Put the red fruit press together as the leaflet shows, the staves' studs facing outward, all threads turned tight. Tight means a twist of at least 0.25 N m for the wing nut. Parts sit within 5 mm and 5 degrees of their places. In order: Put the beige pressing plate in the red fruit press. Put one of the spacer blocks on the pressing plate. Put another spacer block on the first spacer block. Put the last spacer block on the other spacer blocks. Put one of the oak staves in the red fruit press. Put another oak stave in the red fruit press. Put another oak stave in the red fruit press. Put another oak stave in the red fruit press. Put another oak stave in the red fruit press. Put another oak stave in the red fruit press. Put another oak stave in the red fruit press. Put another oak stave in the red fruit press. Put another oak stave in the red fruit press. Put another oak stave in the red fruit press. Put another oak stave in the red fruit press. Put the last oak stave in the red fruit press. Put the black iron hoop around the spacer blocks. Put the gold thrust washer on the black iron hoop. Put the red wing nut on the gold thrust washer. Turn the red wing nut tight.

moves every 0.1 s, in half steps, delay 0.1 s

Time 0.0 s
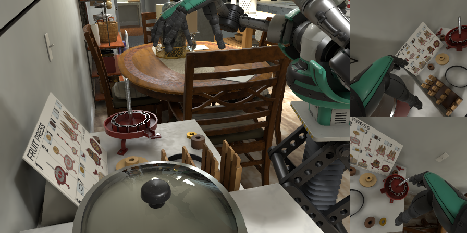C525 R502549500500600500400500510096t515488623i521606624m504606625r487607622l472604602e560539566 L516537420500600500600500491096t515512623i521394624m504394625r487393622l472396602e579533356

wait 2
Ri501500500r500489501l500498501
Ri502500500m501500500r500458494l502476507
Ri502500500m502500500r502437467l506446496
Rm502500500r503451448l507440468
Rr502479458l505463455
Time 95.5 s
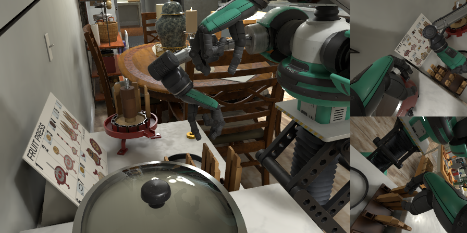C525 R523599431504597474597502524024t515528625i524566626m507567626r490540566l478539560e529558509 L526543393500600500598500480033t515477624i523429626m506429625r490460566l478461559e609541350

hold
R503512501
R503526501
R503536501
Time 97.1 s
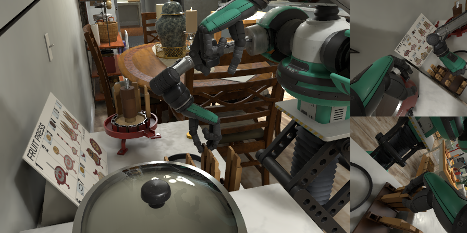C525 R523610431504597474597503523006t515534624i524555626m506556625r490540566l479539559e530562509 L526543393500600500598500480033t515477624i523429626m506429625r490460566l478461559e609541350

R501496502t502521492i498490496m499492496r500500497l501500497
R503480501m499491496r500500497l500500498
R503460501l500500498
R501438502498502501500i497490496r500500497l500500498
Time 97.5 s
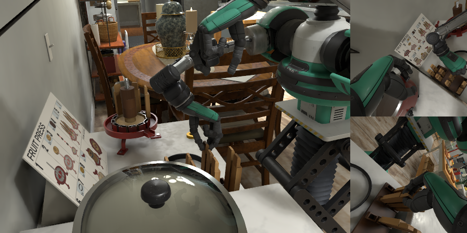C525 R524607431504597474597503523005t515536624i525556625m506556625r490540561l479539555e530562509 L526543393500600500598500480033t515477624i523429626m506429625r490460566l478461559e609541350

R497420506500506500500
R484420521500520500500r500501497l500501498e488466528
R468432533499538498500e487470556
R452450544499552498500
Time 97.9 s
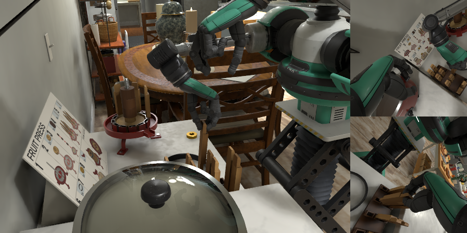C525 R521591434500596474599503513005t515536624i524556626m506556625r490541558l479540553e528556513 L526543393500600500598500480033t515477624i523429626m506429625r490460566l478461559e609541350

R441464553501562497500i498489496r499501498l500501498
R436474556501566497500
R437482555499568498500
R438486553500568500500e508490585
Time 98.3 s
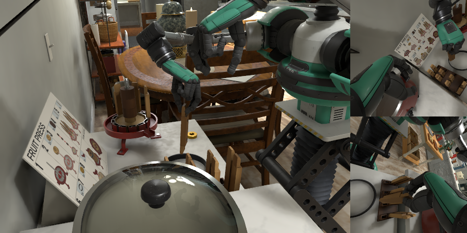C525 R508584445490597476594502467005t515536624i524556626m506556625r490542556l478541551e526553530 L526543393500600500598500480033t515477624i523429626m506429625r490460566l478461559e609541350

R436488554500566500500r500501500
R436488554499566498500
R437490555499566498500
R437492555500566500500
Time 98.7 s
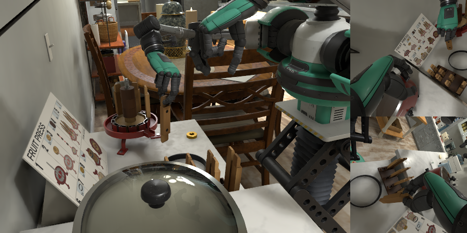C525 R494582457480597483566501425005t515536624i524556626m506556625r490542556l478541551e528552546 L526543393500600500598500480033t515477624i523429626m506429625r490460566l478461559e609541350

R436494554498568501500
R436494554498568501500e519484549
R437494555500566500500
R439494554500566500500
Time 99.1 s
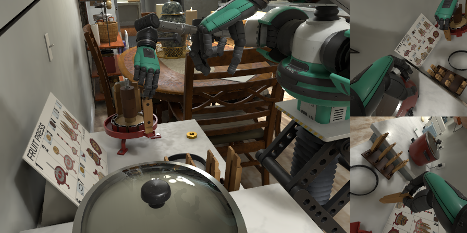C525 R480580469475597494522500402005t515536624i524556626m506556625r490543556l478541551e532550558 L526543393500600500598500480033t515477624i523429626m506429625r490460566l478461559e609541350

R439498554498568501500
R438498557499568503500
R439500559501566502500
R440498561500566500500e510480513
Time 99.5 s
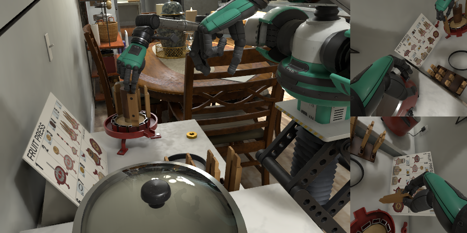C525 R466580482475597506472499404005t515536624i524556626m506556625r490543556l478541551e536548564 L526543393500600500598500480033t515477624i523429626m506429625r490460566l478461559e609541350

R441502562500568500500
R441502562501568502500
R444508563501568502500
R445506565501568502500
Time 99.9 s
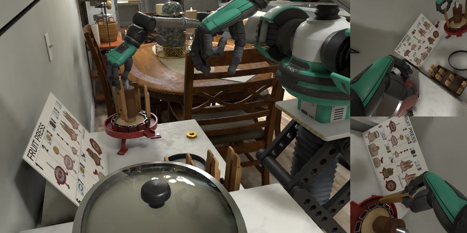C525 R454581495481597517429499429005t515536624i524556626m506556625r490543556l478541551e537545566 L526543393500600500598500480033t515477624i523429626m506429625r490460566l478461559e609540350

R446508566501566502500
R453508558502558503500
R464508545502546503500
R478508527503528501500
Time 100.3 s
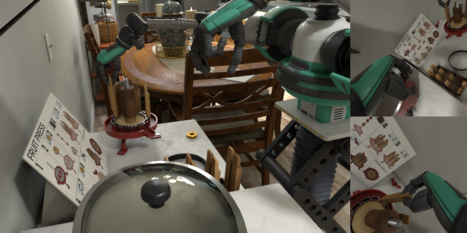C525 R443582509489597523405497468005t515536624i524556626m506556625r490543556l478541551e535544562 L526543393500600500598500480033t515477624i523429626m506429625r490460566l478461559e609541350

R491510512502514499500
hold
hold
hold
